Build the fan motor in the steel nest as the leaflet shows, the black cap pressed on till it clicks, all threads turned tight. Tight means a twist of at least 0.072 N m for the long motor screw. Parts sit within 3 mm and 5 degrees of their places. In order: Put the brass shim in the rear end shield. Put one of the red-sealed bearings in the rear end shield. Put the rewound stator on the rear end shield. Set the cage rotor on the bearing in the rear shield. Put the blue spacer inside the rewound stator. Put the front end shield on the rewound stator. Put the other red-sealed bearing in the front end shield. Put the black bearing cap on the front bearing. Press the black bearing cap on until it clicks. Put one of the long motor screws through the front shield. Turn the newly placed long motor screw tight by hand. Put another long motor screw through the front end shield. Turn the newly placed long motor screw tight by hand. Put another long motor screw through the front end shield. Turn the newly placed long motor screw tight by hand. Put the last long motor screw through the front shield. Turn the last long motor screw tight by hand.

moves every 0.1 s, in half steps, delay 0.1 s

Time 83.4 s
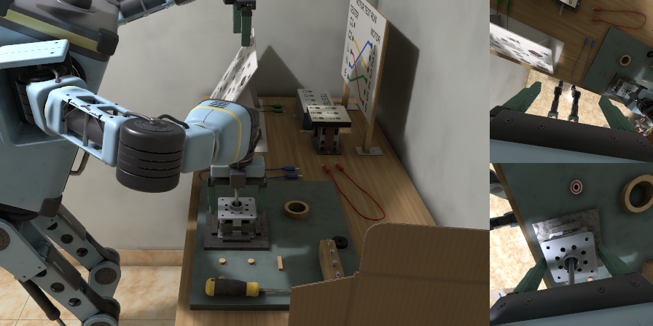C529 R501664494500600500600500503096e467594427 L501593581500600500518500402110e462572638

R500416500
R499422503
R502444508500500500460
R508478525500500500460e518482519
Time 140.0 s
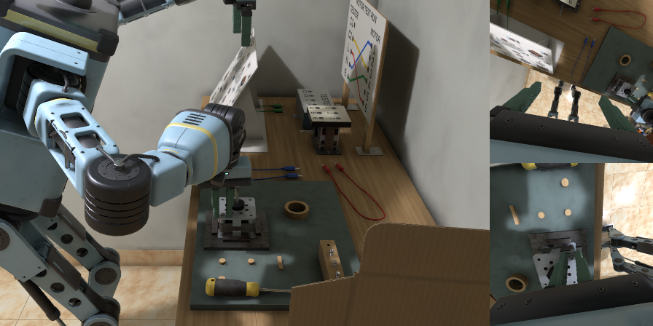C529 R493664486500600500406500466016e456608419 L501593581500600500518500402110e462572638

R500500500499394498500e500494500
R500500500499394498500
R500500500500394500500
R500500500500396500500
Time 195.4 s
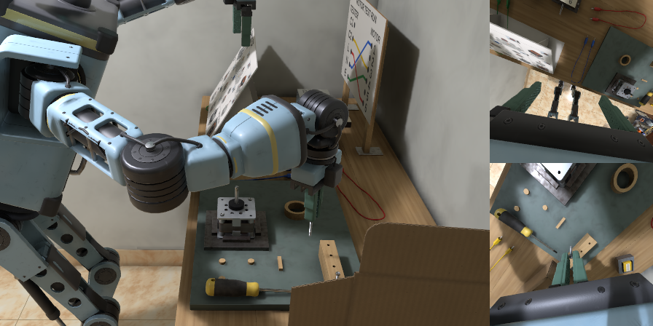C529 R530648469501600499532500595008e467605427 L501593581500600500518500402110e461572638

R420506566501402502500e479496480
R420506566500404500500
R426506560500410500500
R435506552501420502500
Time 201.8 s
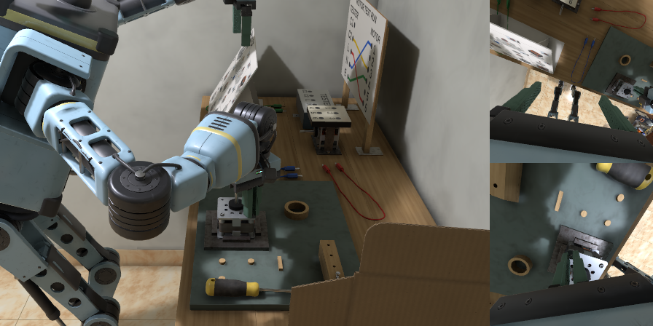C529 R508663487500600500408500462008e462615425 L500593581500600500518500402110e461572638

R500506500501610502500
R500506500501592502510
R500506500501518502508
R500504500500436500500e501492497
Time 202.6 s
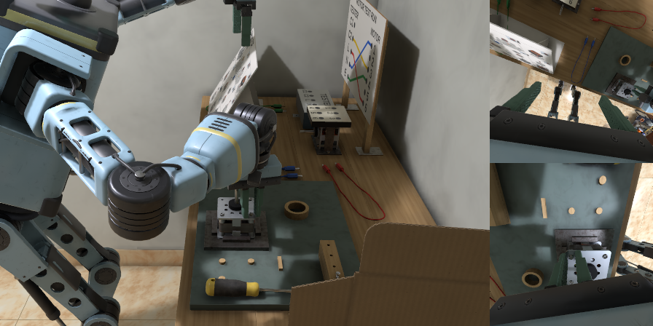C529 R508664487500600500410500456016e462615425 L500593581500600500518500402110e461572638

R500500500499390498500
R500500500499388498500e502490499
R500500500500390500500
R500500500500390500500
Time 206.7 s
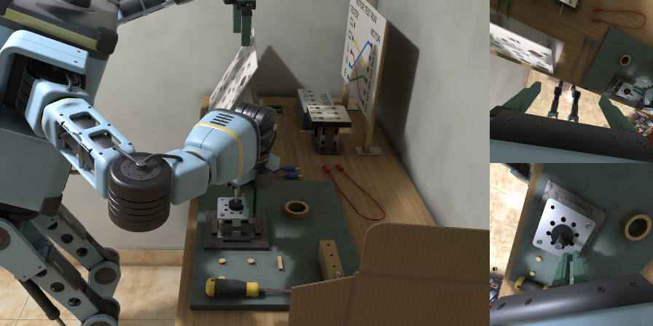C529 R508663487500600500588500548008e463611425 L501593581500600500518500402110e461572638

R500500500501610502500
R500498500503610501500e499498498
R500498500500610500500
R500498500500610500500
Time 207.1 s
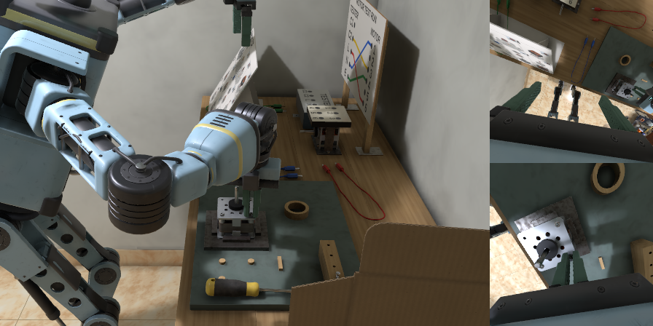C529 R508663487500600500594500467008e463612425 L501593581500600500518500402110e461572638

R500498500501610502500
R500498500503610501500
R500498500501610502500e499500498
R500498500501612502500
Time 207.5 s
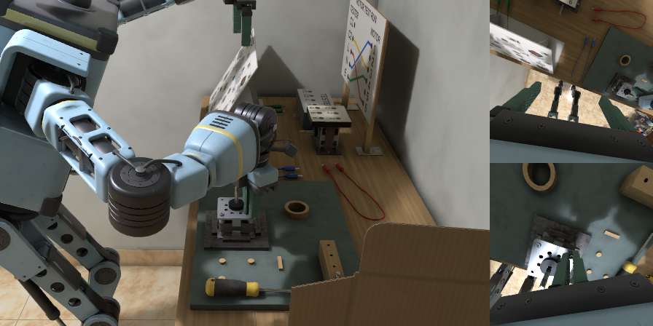C529 R508663487500600500539500408008e463613425 L501593581500600500518500402110e461572638

R500498500500610500500
R500498500500610500500
R500498500501612502500
R500498500501610502500e499498498
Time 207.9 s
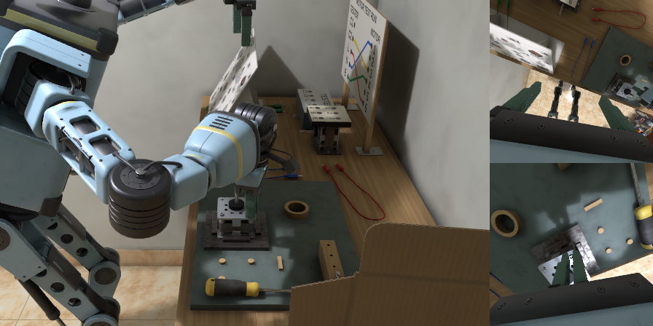C529 R508663487499600500448500414008e463614425 L501593581500600500518500402110e461572638

R500498500500610500500
R500498500500610500500
R500498500500610500500
R500498500500610500500
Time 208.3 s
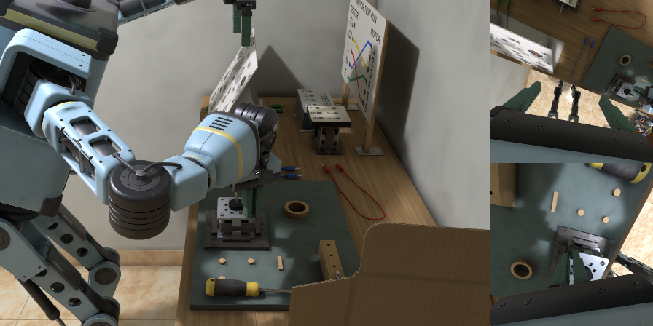C529 R508663487500600500404500471008e463615425 L501593581500600500518500402110e461572638

R500498500502610499500e499500498
R500498500502596499510
R500498500500520500508
R500500500500436500500
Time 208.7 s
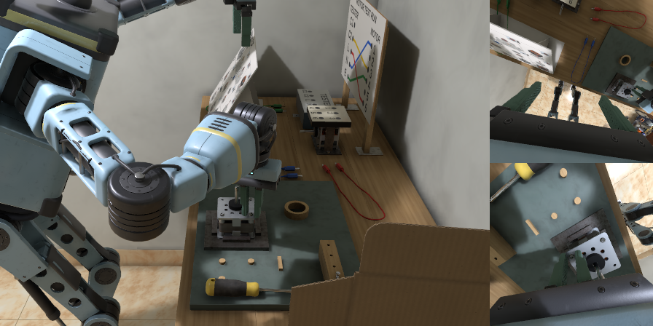C529 R508663487500600500403500524016e462615425 L500593581500600500518500402110e462572638

R500502500500396500500
R499500498500388500500
R500500500499388498500e502490499
R500500500499390498500
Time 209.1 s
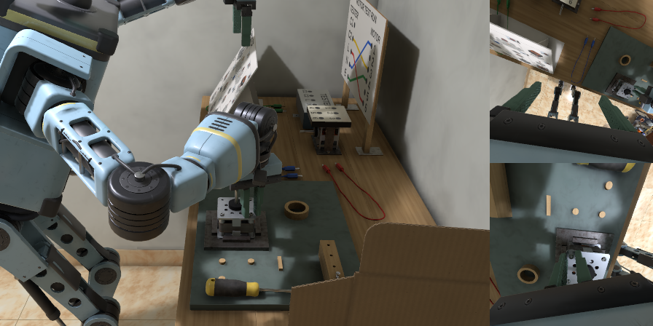C529 R508663487500600500416500446016e463614425 L501593581500600500518500402110e462572638

R498500501500390500500
R498500501498390501500
R500500500499390498500
R500500500499390498500e499490498
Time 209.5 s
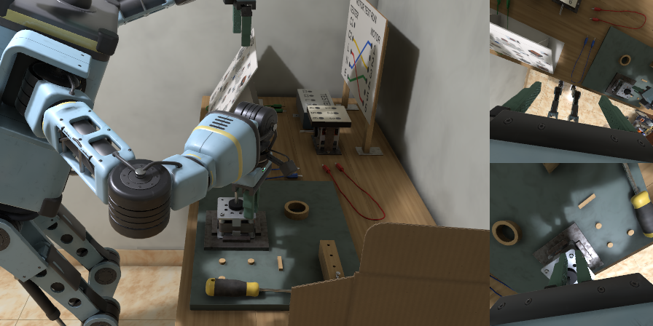C529 R508663487500600500494500400016e463614425 L501593581500600500518500402110e462572638

R499500498499390498500
R502500499499390498500
R500502500498390501500
R500500500498390501500
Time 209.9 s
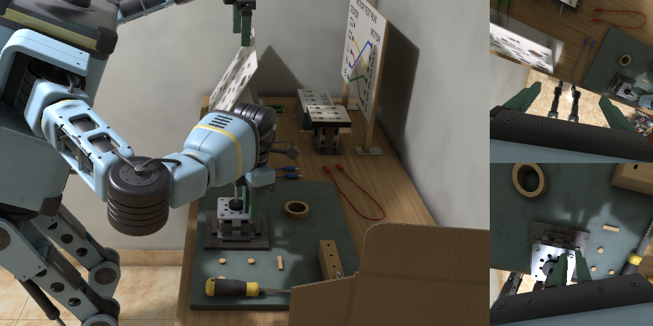C529 R508663487500600500562500422016e463613425 L501593581500600500518500402110e461572638

R500500500499392498500
R500500500499390498500e501490497
R500500500500390500500
R500500500500390500500
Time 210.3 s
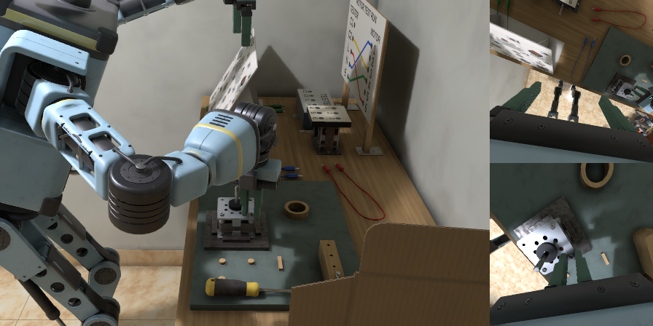C529 R508663487500600500600500494016e463611425 L500593581500600500518500402110e461572638

R500500500499390498500
R500500500499390498500
R500500500500390500500
R500500500500388500500e501492497
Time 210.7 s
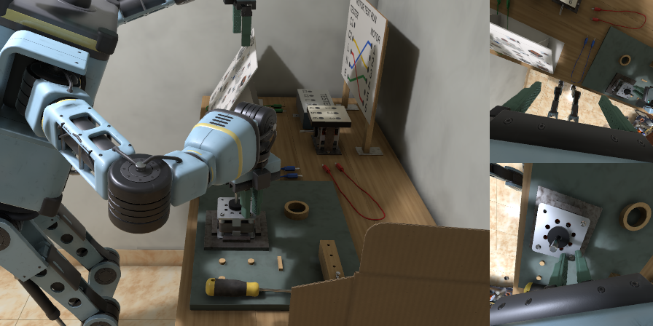C529 R508663487500600500572500570016e463611425 L500593581500600500518500402110e461572638

R500500500499388498500
R500498500499390498500
R500498500499392498500
R500500500500390500500
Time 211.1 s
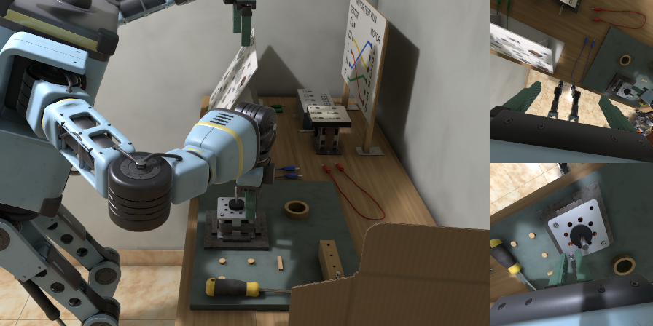C529 R508663487500600500486500599016e463610424 L500593581500600500518500402110e462572638

R500502500500388500500e500492500
R500500500500396500500
R500500500499436498500
R500502500500478500500
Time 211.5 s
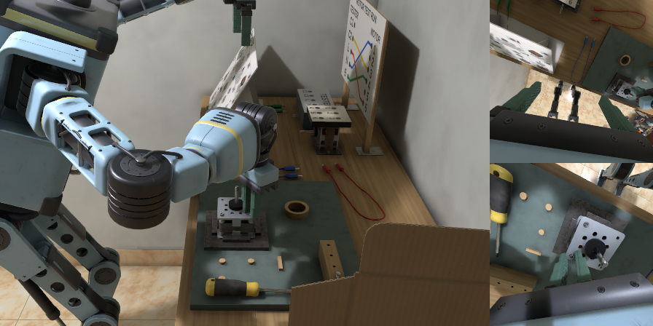C529 R508663487500600500434500575016e463609424 L501593581500600500518500402110e461572638

hold
R500498500500500500484
hold
R500500500
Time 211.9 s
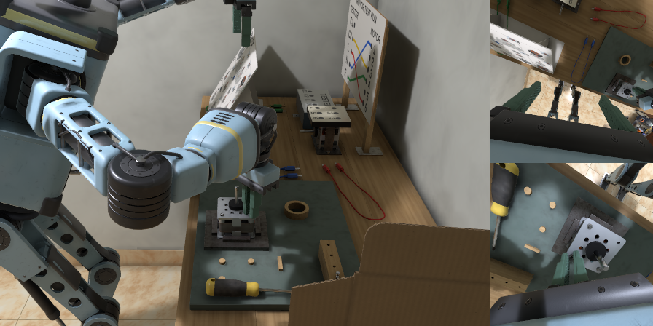C529 R508663487500600500432500573008e463609424 L501593581500600500518500402110e461572638

hold
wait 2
R500500500500546500500
R500500500500594500500
R500500500501608502500
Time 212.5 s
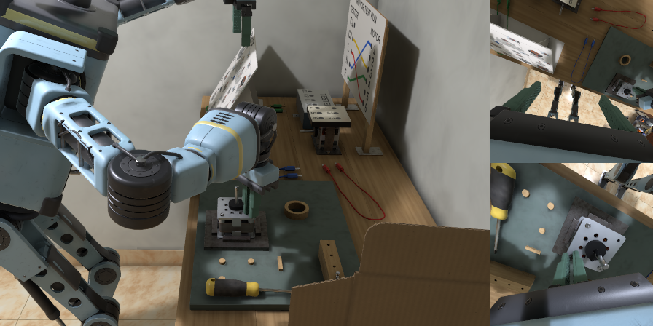C529 R508663487500600500452500588008e463610424 L501593581500600500518500402110e461572638

R500500500501610502500e500500500
R500500500500610500500
R500500500500610500500
R500500500501610502500
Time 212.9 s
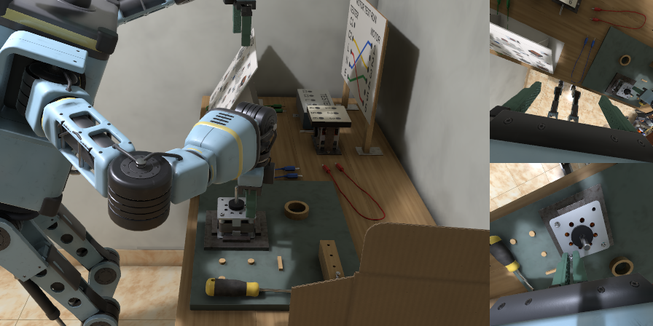C529 R508663487500600500542500591008e463610425 L501593581500600500518500402110e461572638

R500500500501610502500
R500500500500612500500e499500498
R500500500500610500500
R500500500501610502500
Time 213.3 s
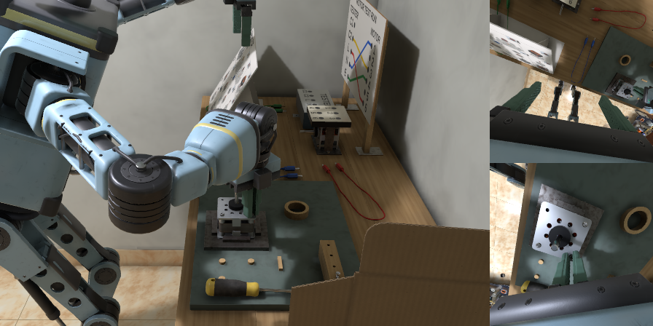C529 R508663487500600500596500529008e463611425 L501593581500600500518500402110e461572638

R499500498501610502500
R499500498500612500500e499500498
R499500498500610500500
R499500498501610502500
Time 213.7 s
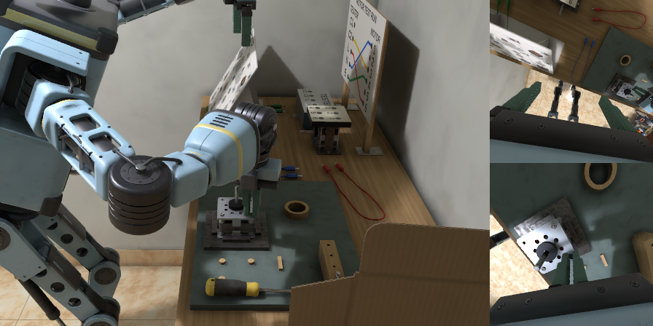C529 R508663487500600500586500448008e463612425 L501593581500600500518500402110e461572638

R500500500501610502500
R500500500501610502500
R499500498501610502500e500498500
R499500498501610502500
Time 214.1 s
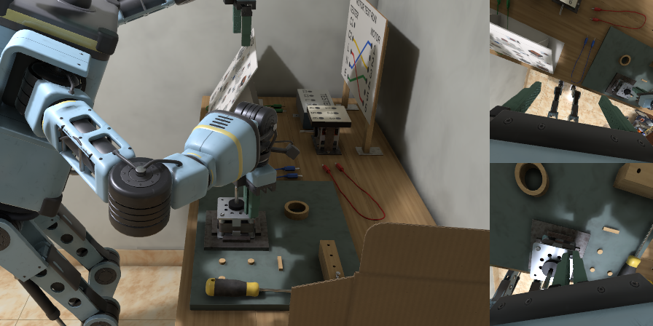C529 R508663487500600500529500404008e463613425 L501593581500600500518500402110e461572638

R499500498501610502500
R500500500500610500500
R500500500500610500500
R500500500501612502500e499500498
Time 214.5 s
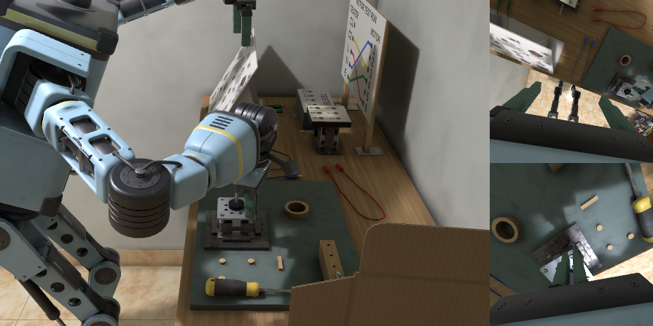C529 R508663487500600500440500420008e463614425 L500593581500600500518500402110e461572638

R500500500501610502500
R500500500500610500500
R500500500500610500500
R500500500502610499500
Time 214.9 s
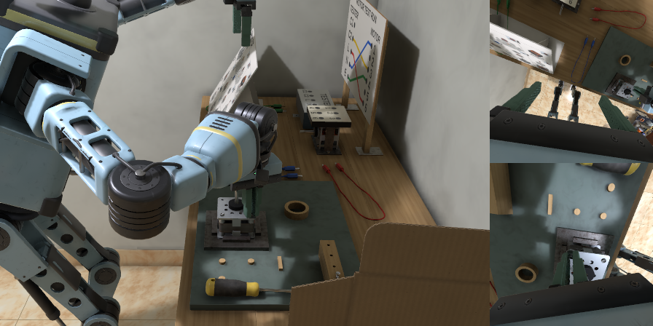C529 R508663487500600500400500491008e463615425 L501593581500600500518500402110e461572638

R500500500502596499510
R500500500500518500508e502492499
R500500500500434500500
R500498500500396500500
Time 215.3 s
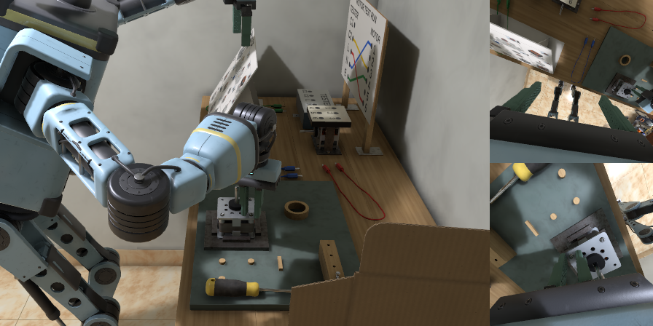C529 R508663487500600500401500516016e462615425 L501593581500600500518500402110e462572638

R498500501500390500500
R500502500499390498500
R500502500499390498500
R500500500500390500500
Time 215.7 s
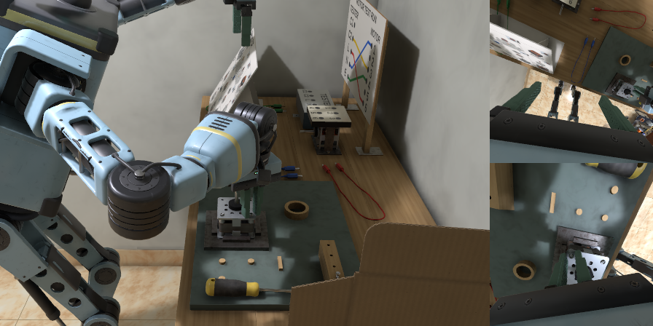C529 R508663487500600500422500438016e462614425 L501593581500600500518500402110e462572638

R500498500500390500500e502490499
R500500500499390498500
R500500500499390498500
R500500500499390498500
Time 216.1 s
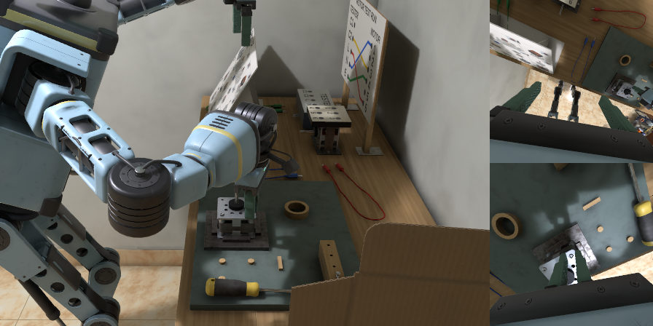C529 R508663487500600500494500400016e463613425 L501593581500600500518500402110e461572638

R500500500499390498500
R500500500499388498500e502492499
R500500500497390499500
R500500500497390499500
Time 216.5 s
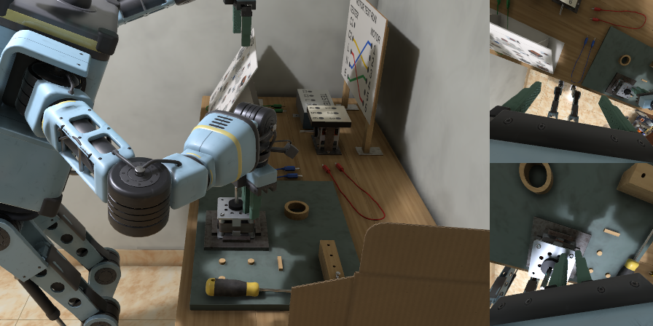C529 R508663487500600500577500436016e463612425 L501593581500600500518500402110e462572638

R500500500500390500500
R500500500500388500500
R500500500499392498500e500492500
R500500500499390498500
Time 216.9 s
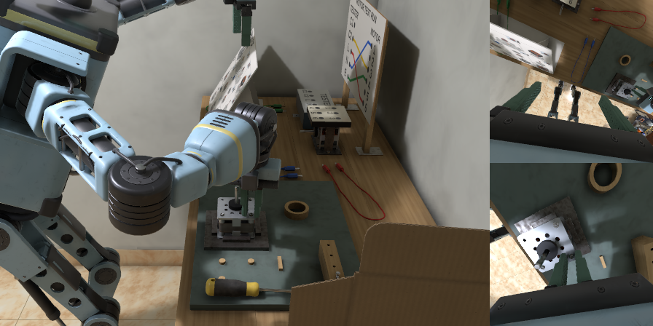C529 R508663487500600500600500504016e463611425 L501593581500600500518500402110e461572638

R502500499499390498500
R499504498500390500500
R500500500500390500500
R500500500499390498500e502492499
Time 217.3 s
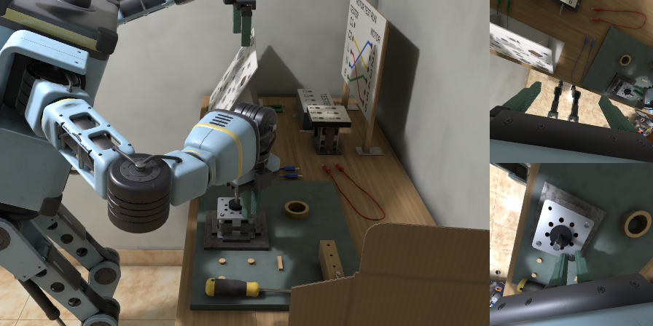C529 R508664487500600500556500583016e463611425 L501593581500600500518500402110e461572638

R500500500499388498500
R500500500499390498500
R500500500499392498500
R500500500500390500500
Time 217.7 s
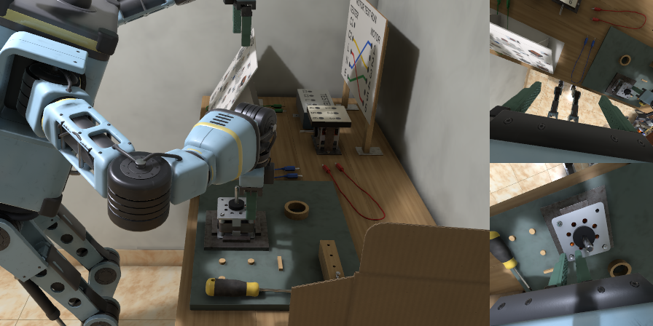C529 R508664487501600500486500599016e463610424 L501593581500600500518500402110e461572638

R500500500500398500500e503490501
R500500500500434500500
hold
hold
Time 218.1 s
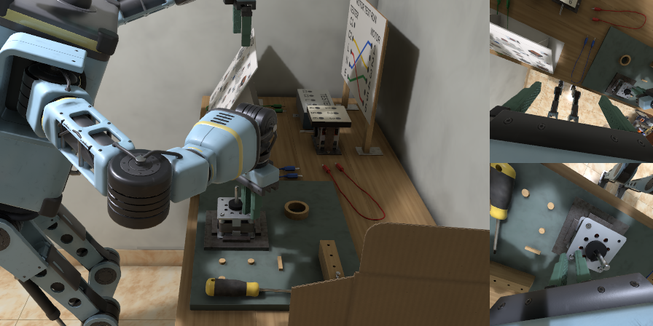C529 R508664487500600500432500574016e463609424 L501593581500600500518500402110e462572638

R500500500500500500485
hold
hold
hold
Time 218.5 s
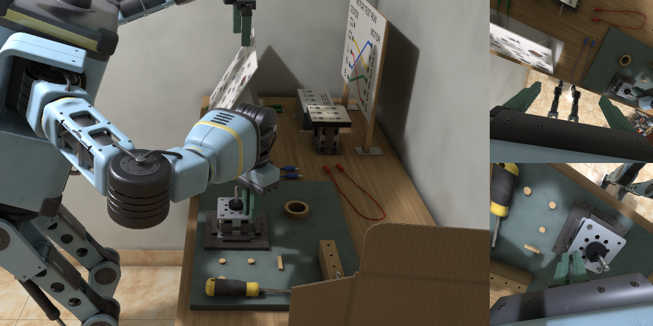C529 R508664487500600500432500573008e463609424 L501593581500600500518500402110e462572638

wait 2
R501500502500546500500
R501500502500594500500
R500500500500608500500
R500500500500610500500
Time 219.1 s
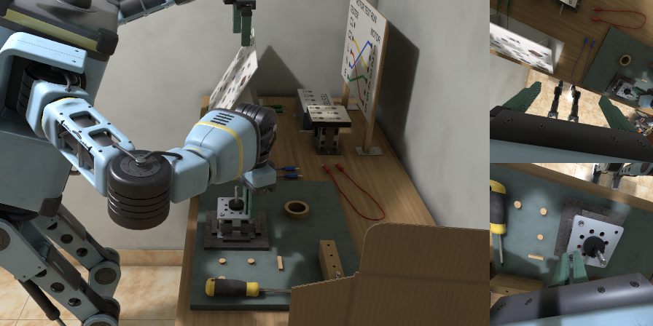C529 R508664487500600500481500598008e463610424 L500593581500600500518500402110e462572638

R500500500501610502500
R500500500501610502500e500500500
R500500500500610500500
R502500499500610500500
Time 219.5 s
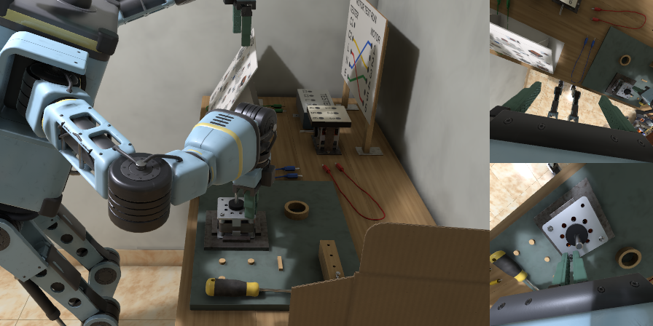C529 R508664487500600500560500580008e463610425 L501593581500600500518500402110e461572638

R502500499501610502500
R500500500501612502500
R499500498500610500500e499498498
R499500498500610500500
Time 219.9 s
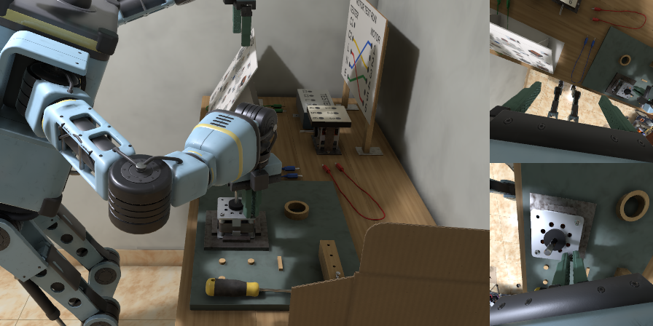C529 R508664487500600500600500509008e463611425 L501593581500600500518500402110e462572638

R499500498501610502500
R499500498501612502500
R499500498501610502500
R499500498501610502500e501498502
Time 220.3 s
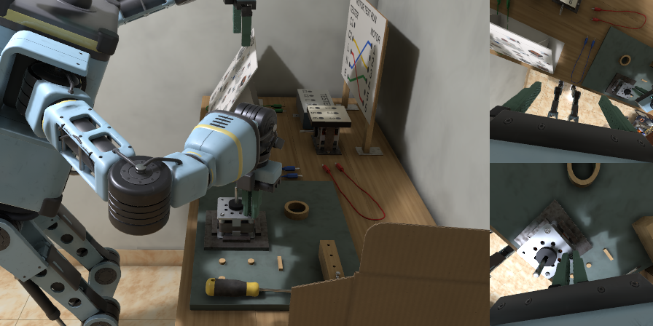C529 R508664487500600500573500432008e463613425 L501593581500600500518500402110e462572638

R499500498501610502500
R499500498501612502500
R497500499501610502500
R497500499501610502500
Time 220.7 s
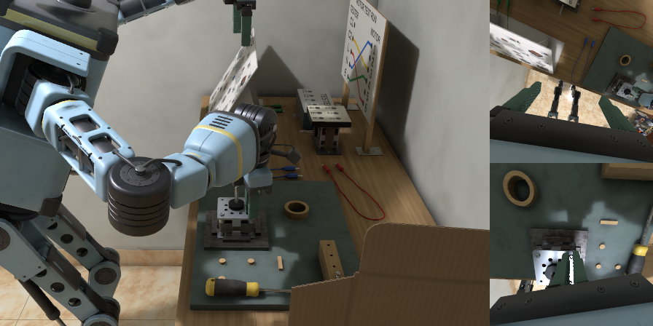C529 R508664487500600500498500400008e463613425 L501593581500600500518500402110e461572638

R497500499501610502500
R498500501501610502500e500500500
R498500501501610502500
R498500501501610502500
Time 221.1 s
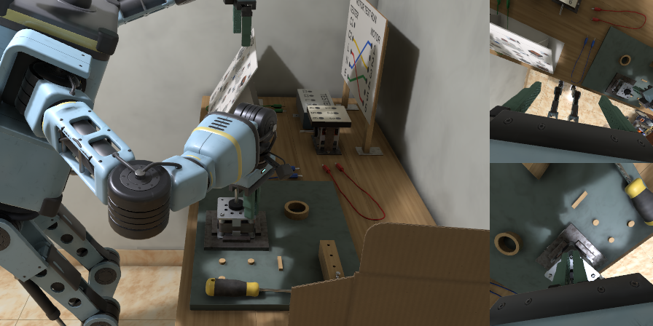C529 R508664487500600500431500427008e463614425 L501593581500600500518500402110e461572638

R498500501501610502500
R498498501501610502500
R498498501503608501500e499500498
R500498500503596501510
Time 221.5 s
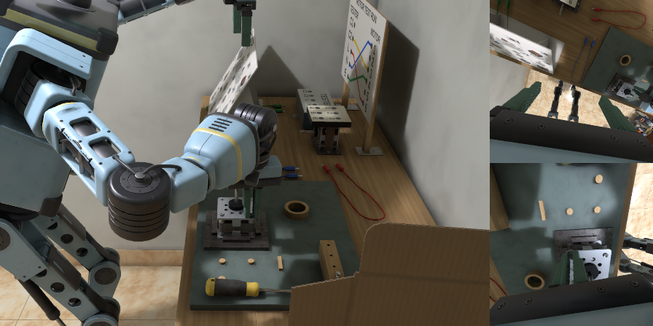C529 R508664487500600500401500512008e462615425 L501593581500600500518500402110e462572638

R500498500500520500508
R500500500499440498500
R501502502500404500500
R500500500500398500500
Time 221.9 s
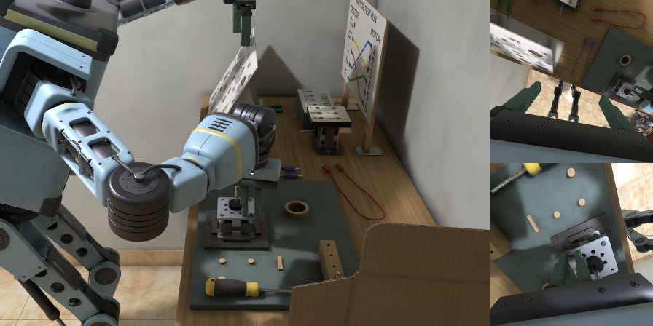C529 R508664487500600500401500489016e462615425 L500593581500600500518500402110e462572638

R500500500499398498500e502490499
R500500500499396498500
R500500500500398500500
R500500500500398500500
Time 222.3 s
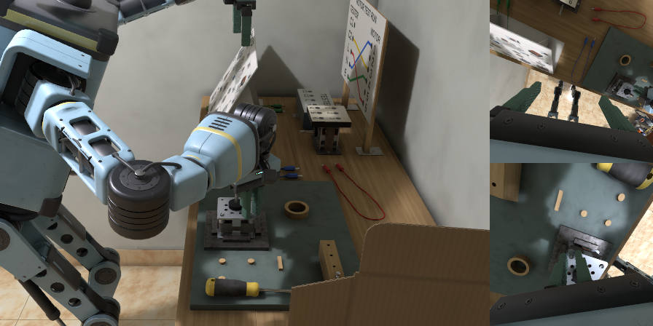C529 R508664487500600500437500422016e463614425 L500593581500600500518500402110e462572638

R500500500499398498500
R500500500499398498500e502490499
R500500500497398499500
R500500500499398498500
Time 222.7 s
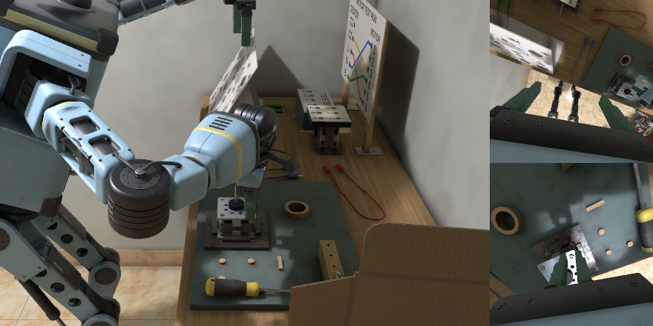C529 R508664487500600500500500400016e463613425 L501593581500600500518500402110e462572638

R500500500500398500500
R499500498500396500500
R500500500499398498500
R500500500499398498500e500494500
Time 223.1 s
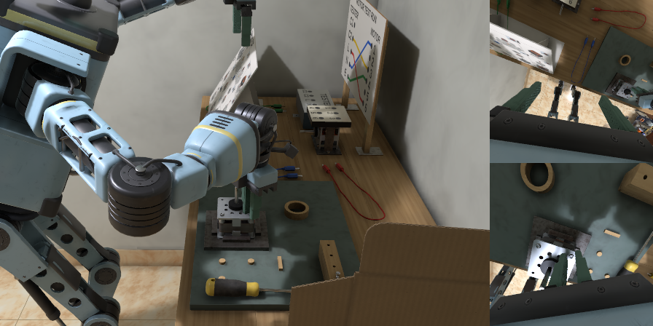C529 R508664487500600500577500436016e463613425 L501593581500600500518500402110e462572638

R500500500499396498500
R500500500497398499500
R500502500498396501500
R502500499500398500500e502492499
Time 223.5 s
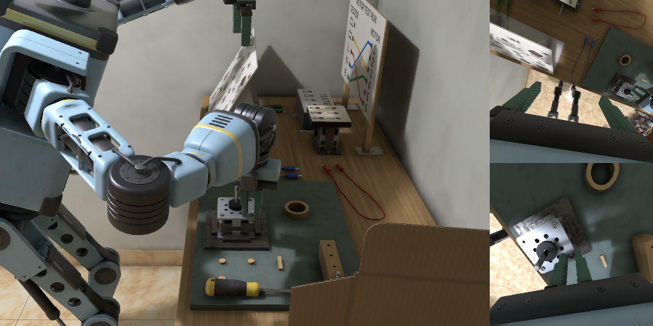C529 R508664487500600500600500499016e463612425 L500593581500600500518500402110e461572638

R500500500499398498500
R500498500499398498500
R500498500500396500500
R500500500500398500500
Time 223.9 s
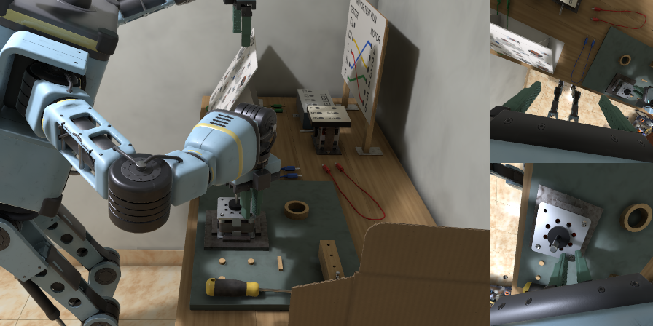C529 R508664487500600500571500570016e463611425 L500593581500600500518500402110e461572638

R500500500499398498500
R500500500499396498500e498492497
R500500500500396500500
R500500500500404500500
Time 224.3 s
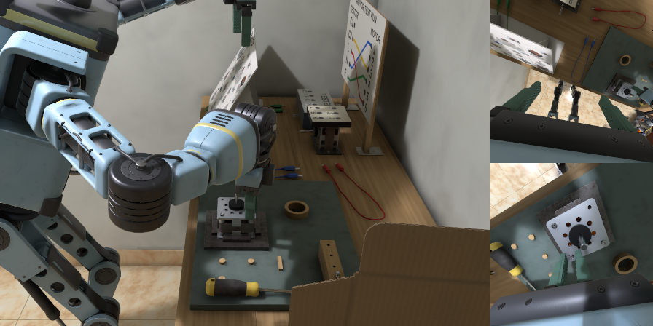C529 R508663487500600500502500600016e463610425 L500593581500600500518500402110e461572638

R500502500500440500500
R500500500
R500500500500498500500
R500500500500500500484
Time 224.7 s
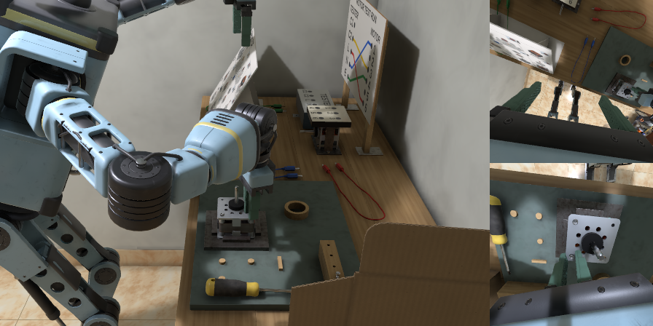C529 R508664487500600500466500594016e463610425 L501593581500600500518500402110e461572638

hold
hold
hold
R500500500500506500500
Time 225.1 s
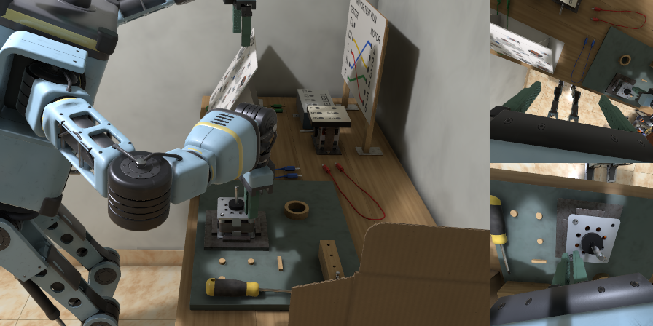C529 R508664487500600500466500594008e463610425 L501593581500600500518500402110e461572638

R500500500500540500500
R500500500500578500500
R500500500500594500500e499500498
R500500500500596500500
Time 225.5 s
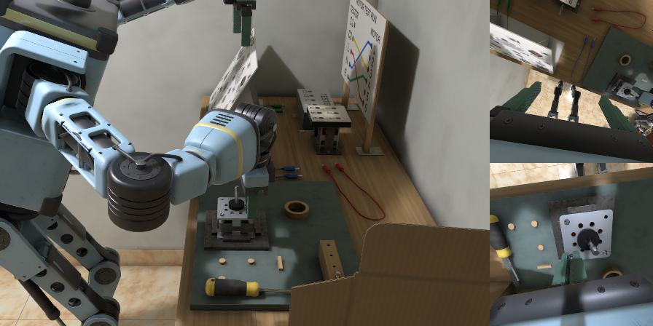C529 R508664487500600500505500600008e463610425 L501593581500600500518500402110e461572638

R500500500501598502500
R500500500501590502500
R500500500500556500500
hold
